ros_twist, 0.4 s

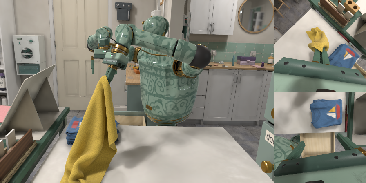R 432 -39 1101, 12 30 -95, 95 -32 2, 110. L 586 326 1132, 46 10 -88, 6 -99 -9, 3. Base. Camera 944 1131 1346, -51 -82 -26, -85 52 3

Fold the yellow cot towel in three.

right_twist: {linear: {x: -0.016, y: -0.025, z: 0.020}, angular: {x: 0.13, y: -0.04, z: 0.08}}
right_gripper: {position: 0.110}
left_twist: {linear: {x: -0.046, y: 0.002, z: 0.127}, angular: {x: 0.06, y: -0.05, z: -0.13}}
left_gripper: {position: 0.005}
cmd_vel: {linear: {x: 0.000, y: 0.000}, angular: {z: 0.000}}
